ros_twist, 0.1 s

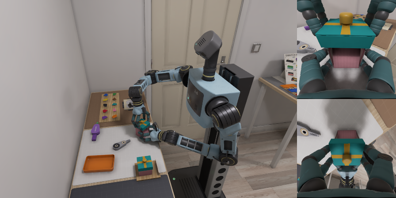R 403 -104 95, -12 15 -98, -76 -65 -1, 68, tips 19 -41 131, 19 43 131, -19 43 131, -19 -42 131. L 388 -90 29, 62 -72 -31, -76 -65 0, 61, tips 18 38 131, 19 -39 131, -19 -39 131, -19 39 131. Base. Camera 522 814 841, -15 -84 -52, -98 18 -1

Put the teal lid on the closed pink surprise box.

right_twist: {linear: {x: 0.000, y: 0.000, z: -0.022}, angular: {x: 0.00, y: 0.01, z: 0.09}}
right_gripper: {position: 0.053}
right_thumb: {thumb_x: 0.000, thumb_y: 0.000, thumb_z: 0.000}
right_index: {index_x: 0.000, index_y: 0.000, index_z: 0.000}
right_middle: {middle_x: 0.000, middle_y: 0.000, middle_z: 0.000}
right_ring: {ring_x: 0.000, ring_y: 0.000, ring_z: 0.000}
left_twist: {linear: {x: 0.000, y: 0.000, z: 0.000}, angular: {x: 0.00, y: 0.00, z: 0.00}}
left_gripper: {position: 0.047}
left_thumb: {thumb_x: 0.000, thumb_y: 0.000, thumb_z: 0.000}
left_index: {index_x: 0.000, index_y: 0.000, index_z: 0.000}
left_middle: {middle_x: 0.000, middle_y: 0.000, middle_z: 0.000}
left_ring: {ring_x: 0.000, ring_y: 0.000, ring_z: 0.000}
cmd_vel: {linear: {x: 0.000, y: 0.000}, angular: {z: 0.00}}
